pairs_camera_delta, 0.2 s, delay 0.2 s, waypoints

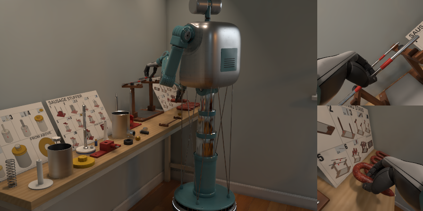R 151 -43 2613, -36 88 30, 40 -14 91, 19, tips 15 30 124, 21 64 125, 4 64 125. L -73 -220 2409, -29 90 33, 84 40 -36, 6, tips 15 -34 124, 20 -56 125, 5 -56 125. Base. Camera 1376, 0 -98 -20

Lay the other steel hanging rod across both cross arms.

R: position x=+0 y=-2 z=-1 rotation rx=+0.4 ry=+0.2 rz=-0.3 grip=-14 thumb thumb_x=+0 thumb_y=+17 thumb_z=-5 index index_x=+0 index_y=-12 index_z=-4 middle middle_x=+0 middle_y=-7 middle_z=-3 | L: position x=+0 y=+14 z=+2 rotation rx=+0.3 ry=+0.1 rz=+0.2 grip=-6 thumb thumb_x=+2 thumb_y=-17 thumb_z=-6 index index_x=+0 index_y=+13 index_z=-5 middle middle_x=+0 middle_y=+6 middle_z=-3 | base forward=+0 left=+1 turn_left=+0.0
